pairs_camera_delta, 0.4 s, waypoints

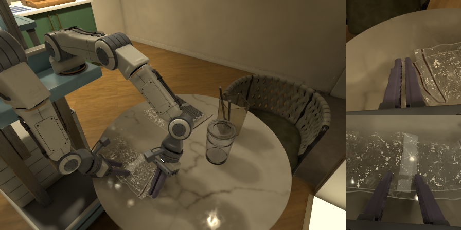R -187 202 765, 45 33 83, 69 46 -56, 42. L -62 248 654, -35 89 29, -69 -46 55, 6. Camera 1411, 0 -77 -64

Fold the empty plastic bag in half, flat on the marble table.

R: position x=+0 y=+1 z=+1 rotation rx=-0.1 ry=-0.1 rz=+0.1 | L: position x=+11 y=-45 z=+34 rotation rx=+2.7 ry=+1.8 rz=-2.3 grip=+2
